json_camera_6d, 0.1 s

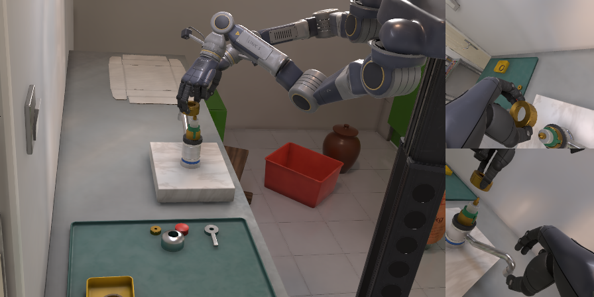R -75 -172 1776, -40 88 26, -76 -15 -64, 46, tips 15 16 124, 24 77 126, 6 78 126, -10 40 67, -22 40 59. L -90 -120 1571, -11 88 46, 49 -35 80, 42, tips 15 -18 124, 24 -74 125, 6 -75 125, -10 -43 56, -22 -42 51. Base. Camera 884, 11 -88 -46
{"right": {"position": [-0.075, -0.172, 1.776], "rotation": [0.522, 0.447, -0.726, -0.756, -0.152, -0.637], "gripper": 0.046, "thumb": [0.015, 0.016, 0.124], "index": [0.024, 0.077, 0.126], "middle": [0.006, 0.078, 0.126], "ring": [-0.010, 0.040, 0.067], "little": [-0.022, 0.040, 0.059]}, "left": {"position": [-0.090, -0.120, 1.571], "rotation": [-0.866, -0.313, 0.390, 0.487, -0.352, 0.799], "gripper": 0.042, "thumb": [0.015, -0.018, 0.124], "index": [0.024, -0.074, 0.125], "middle": [0.006, -0.075, 0.125], "ring": [-0.010, -0.043, 0.056], "little": [-0.022, -0.042, 0.051]}, "base": [0.000, 0.000, 0.000]}

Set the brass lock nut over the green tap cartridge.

{"right": {"position": [-0.075, -0.172, 1.776], "rotation": [0.522, 0.447, -0.726, -0.756, -0.152, -0.637], "gripper": 0.046, "thumb": [0.015, 0.016, 0.124], "index": [0.024, 0.077, 0.126], "middle": [0.006, 0.078, 0.126], "ring": [-0.010, 0.041, 0.066], "little": [-0.021, 0.040, 0.059]}, "left": {"position": [-0.079, -0.120, 1.605], "rotation": [-0.902, -0.283, 0.326, 0.417, -0.375, 0.828], "gripper": 0.027, "thumb": [0.017, -0.039, 0.120], "index": [0.023, -0.064, 0.123], "middle": [0.006, -0.065, 0.123], "ring": [-0.010, -0.043, 0.056], "little": [-0.021, -0.041, 0.051]}, "base": [0.000, 0.000, 0.000]}
